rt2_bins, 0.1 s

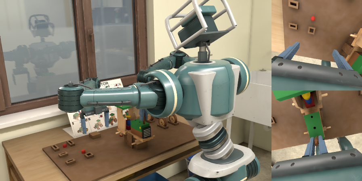R 291 114 182, 14 -1 -99, 0 -100 1, 13. L 377 330 164, 0 0 -100, 0 -100 0, 106. Base. Camera -710 852 640, 79 -55 -25, -58 -81 -4

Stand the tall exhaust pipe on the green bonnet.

0 128 128 128 128 128 128 240 128 128 128 128 128 128 10 128 128 128
